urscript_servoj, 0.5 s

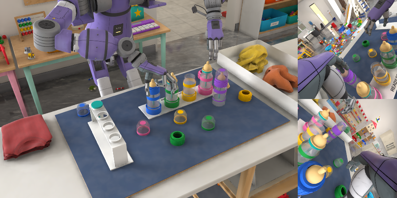R joints 114 43 -103 113 44 -40 28, 541 -40 165, 35 -5 -94, 50 86 14, 82, tips 15 -1 124, 24 95 125, 6 96 125, -10 41 65. L joints 127 81 -101 124 79 -53 20, 463 263 225, 0 0 -100, -89 45 0, 77, tips 15 -1 124, 24 -93 125, 6 -92 125, -10 -40 66. Torso joints 421. Base. Camera 1401 -518 841, -73 36 -58, 47 88 -4
servoj([1.9974, 0.7418, -1.8000, 1.9678, 0.7753, -0.6984, 0.4806]) # right
rq_move(37) # right
set_thumb([0.015, -0.001, 0.124]) # right
set_index([0.024, 0.095, 0.125]) # right
set_middle([0.006, 0.096, 0.125]) # right
set_ring([-0.010, 0.041, 0.065]) # right
servoj([2.2157, 1.4101, -1.7697, 2.1557, 1.3749, -0.9209, 0.3442]) # left
rq_move(51) # left
set_thumb([0.015, -0.001, 0.124]) # left
set_index([0.024, -0.093, 0.125]) # left
set_middle([0.006, -0.092, 0.125]) # left
set_ring([-0.010, -0.040, 0.066]) # left
set_torso([0.421])
set_base([0.000, 0.000, 0.0000])

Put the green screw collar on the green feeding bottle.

servoj([1.8694, 0.4455, -1.7779, 1.3093, 1.0319, -0.6187, 0.5550]) # right
set_index([0.023, 0.096, 0.126]) # right
set_ring([-0.010, 0.041, 0.066]) # right
servoj([2.2195, 1.4086, -1.7666, 2.1601, 1.3685, -0.9292, 0.3593]) # left
rq_move(52) # left
set_middle([0.006, -0.093, 0.125]) # left
set_ring([-0.010, -0.041, 0.066]) # left
